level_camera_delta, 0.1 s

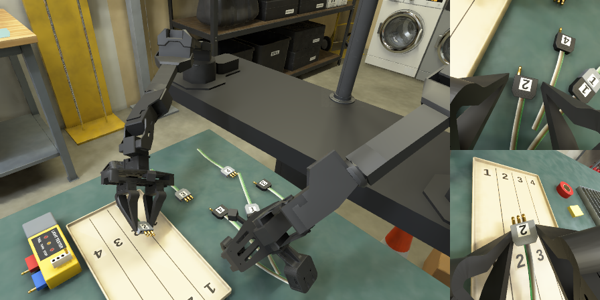R -151 467 389, 11 63 -77, -65 -54 -54, 31. L 31 504 374, -39 84 37, 67 -2 75, 46. Camera 518, 1 59 81, 100 -2 0

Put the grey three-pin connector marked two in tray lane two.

R501515500502500499490 L503472497500500500499
